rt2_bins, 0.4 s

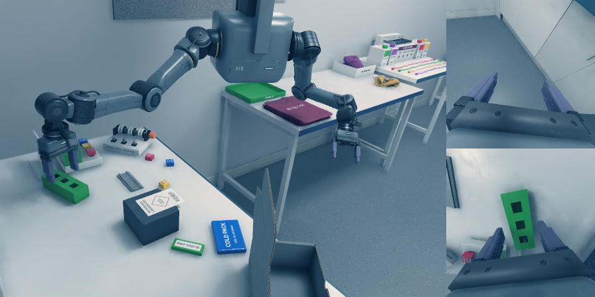R 495 -731 1002, 1 0 -100, 70 -71 0, 71. L 347 367 881, 73 -28 -63, -28 -95 10, 94. Base. Camera 1454 -532 1613, -83 26 -49, 25 96 8

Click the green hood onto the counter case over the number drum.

0 129 128 104 128 128 128 62 128 128 128 128 128 128 0 128 128 128
